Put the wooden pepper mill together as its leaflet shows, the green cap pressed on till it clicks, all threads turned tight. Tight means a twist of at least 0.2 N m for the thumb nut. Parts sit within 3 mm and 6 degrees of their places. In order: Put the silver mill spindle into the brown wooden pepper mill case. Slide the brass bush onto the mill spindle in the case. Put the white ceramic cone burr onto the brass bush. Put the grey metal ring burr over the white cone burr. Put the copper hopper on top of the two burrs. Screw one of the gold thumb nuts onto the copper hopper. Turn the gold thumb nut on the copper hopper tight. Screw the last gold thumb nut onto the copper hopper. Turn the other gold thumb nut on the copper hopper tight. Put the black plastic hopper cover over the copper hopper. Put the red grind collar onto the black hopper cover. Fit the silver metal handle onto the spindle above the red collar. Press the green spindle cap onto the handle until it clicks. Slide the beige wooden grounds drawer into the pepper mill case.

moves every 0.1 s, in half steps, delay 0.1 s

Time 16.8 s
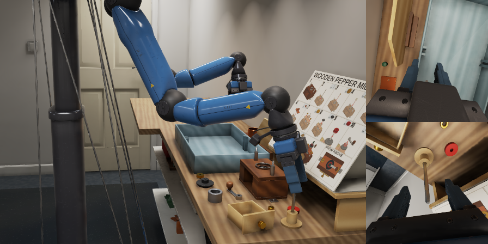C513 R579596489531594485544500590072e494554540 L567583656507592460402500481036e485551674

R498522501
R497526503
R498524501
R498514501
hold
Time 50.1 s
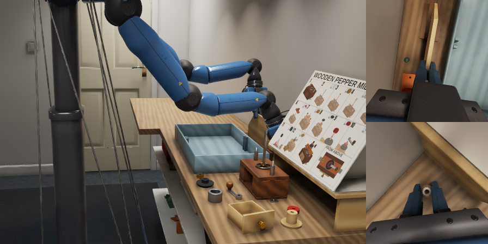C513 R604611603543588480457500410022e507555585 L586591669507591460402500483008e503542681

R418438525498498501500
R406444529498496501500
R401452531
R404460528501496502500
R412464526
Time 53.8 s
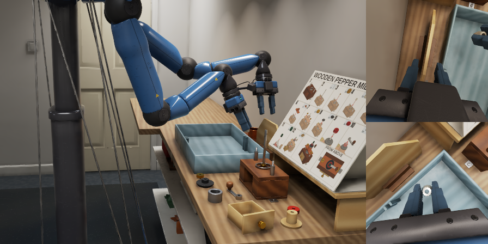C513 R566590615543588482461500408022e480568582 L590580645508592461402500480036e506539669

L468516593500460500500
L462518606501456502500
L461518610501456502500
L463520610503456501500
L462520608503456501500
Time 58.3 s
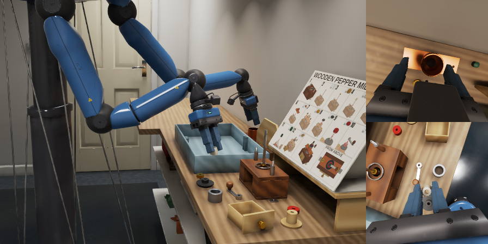C513 R528590541529588463421500439022e437568556 L591605709533594507521500402076e497552676

hold
hold
hold
hold
R501496502
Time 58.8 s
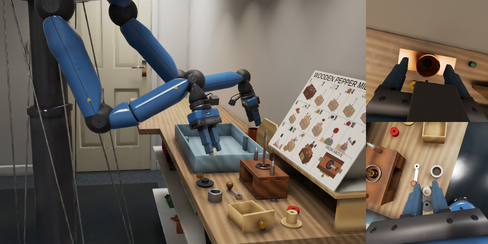C513 R527590540528588462420500440022e437568555 L592606708533594507520500402076e497552675

R519486506
R541474514500498500500
R561460524
R575450528500496500500
R584446531
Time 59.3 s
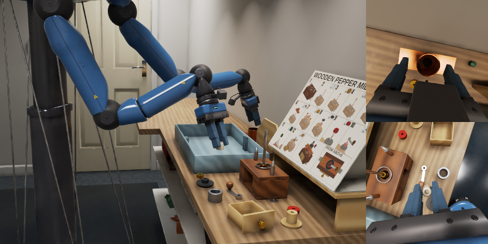C513 R535585543529588463421500439022e446565557 L591605707533594507520500402076e497552675

R589444533502496499500
R587450534501496497500
R582460530499496498500
R567472524
R551482519
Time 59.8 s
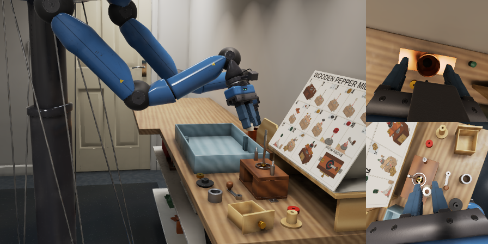C513 R559571552530588463423500437022e468548562 L591605708533594507520500402076e497552675

R527492510
R507496502502498499500
hold
hold
R498500501
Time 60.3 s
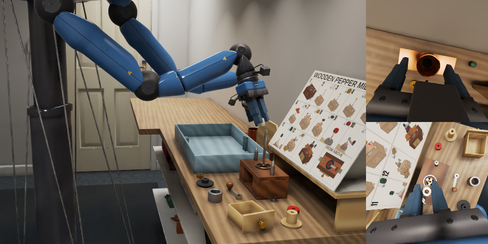C513 R566569555530588464424500436022e474543563 L591605708533594507520500402076e497552675

hold
R501502502
hold
hold
hold
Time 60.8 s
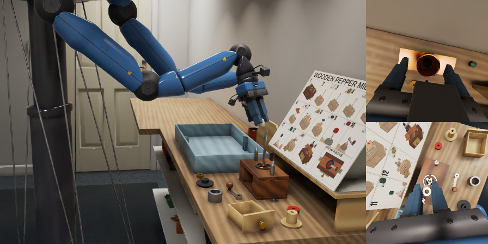C513 R566569555530588464424500436022e473543563 L591605708533594507520500402076e497552675

R499500498
R503500495
R506502492
R505502490
R505502490
R505500490
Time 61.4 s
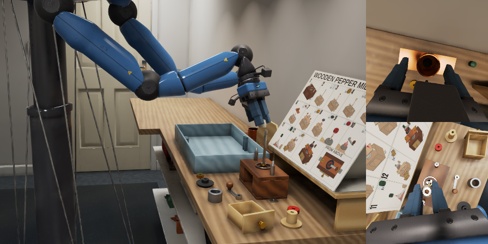C513 R567570553530588464424500436022e474542563 L591605708533594507520500402076e497552675

R505500490
R506500492
R506500492
R505500490
R504502492
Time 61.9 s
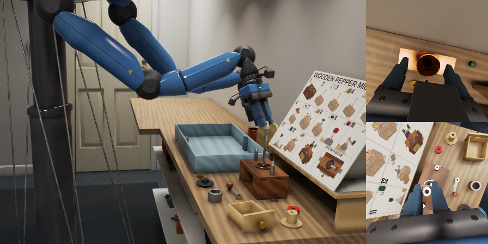C513 R569570550530588464423500436022e475541562 L591605708533594507520500402076e497552675

R501506497
R500510500
R498512501
R498510501
R500510500
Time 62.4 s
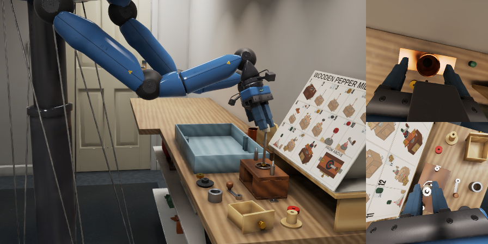C513 R569573550530588464424500436022e475541561 L591605708533594507520500402076e497552675

R500510500
R500510500
R500510500
R498510501
R498510501
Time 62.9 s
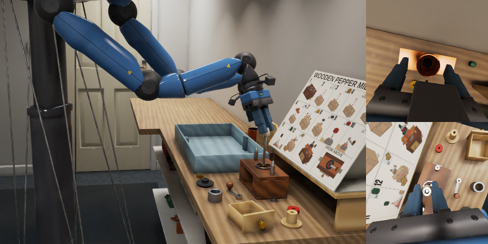C513 R570576550530588464423500436022e475542561 L591605708533594507520500402076e497552675

R498510501
R500510500
R500508500
hold
hold
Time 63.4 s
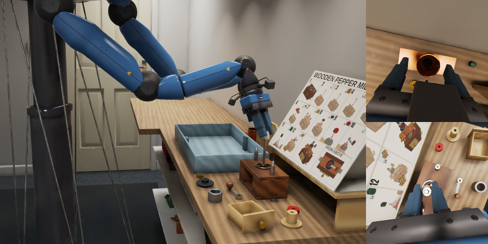C513 R569578550530588464424500436022e474542561 L591605708533594507520500402076e497552675

hold
hold
hold
R499498498
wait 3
R498518501
R498538501
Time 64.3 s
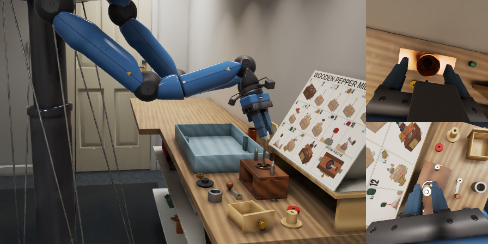C513 R569578550530588464424500436022e474543561 L591605708533594507520500402076e497552675

R498550501
R500550500499500498500
R500550500
R500550500
R498548501500500500500
